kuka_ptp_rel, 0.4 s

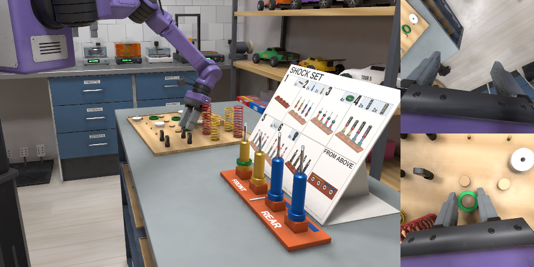R joints 96 -9 -34 68 72 -87 14, 467 -316 846, -46 21 -86, 41 91 0, 37. L joints 155 13 23 102 -4 -72 49, 490 166 1153, 0 0 -100, 0 100 0, 94. Torso joints 836. Base. Camera -593 -950 1220, 83 45 -31, 48 -88 0

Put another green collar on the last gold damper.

R: PTP_REL {A1 4.91, A2 -1.49, A3 -0.06, A4 4.68, A5 -0.32, A6 -1.33, A7 -0.30}
R: GRIP(0.0)
L: PTP_REL {A1 0.09, A2 0.08, A3 -0.05, A4 0.18, A5 -0.08, A6 0.12, A7 -0.03}
